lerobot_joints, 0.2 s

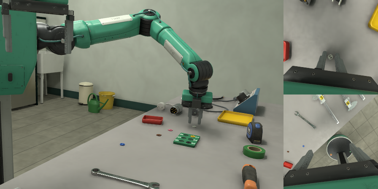R joints 110 3 -85 82 109 -98 81, 526 106 297, 0 0 -100, 0 -100 0, 110. L joints -2 105 -27 95 -86 72 -41, 380 710 26, -19 17 -97, 68 73 0, 25. Torso joints 599. Camera 1143 -1 326, -84 50 -20, 50 86 6
{"right_j1.pos": 110.1, "right_j2.pos": 3.5, "right_j3.pos": -85.3, "right_j4.pos": 82.2, "right_j5.pos": 109.2, "right_j6.pos": -98.2, "right_j7.pos": 80.9, "right_grip.pos": 100, "left_j1.pos": -1.8, "left_j2.pos": 105.2, "left_j3.pos": -26.7, "left_j4.pos": 94.8, "left_j5.pos": -86.4, "left_j6.pos": 72.1, "left_j7.pos": -40.7, "left_grip.pos": 23, "t1.pos": 598.6}

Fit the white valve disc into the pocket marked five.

{"right_j1.pos": 110.1, "right_j2.pos": 3.4, "right_j3.pos": -85.3, "right_j4.pos": 82.1, "right_j5.pos": 109.2, "right_j6.pos": -98.2, "right_j7.pos": 80.9, "right_grip.pos": 100, "left_j1.pos": -3.1, "left_j2.pos": 104.0, "left_j3.pos": -24.8, "left_j4.pos": 94.3, "left_j5.pos": -87.5, "left_j6.pos": 73.3, "left_j7.pos": -39.9, "left_grip.pos": 23, "t1.pos": 598.6}
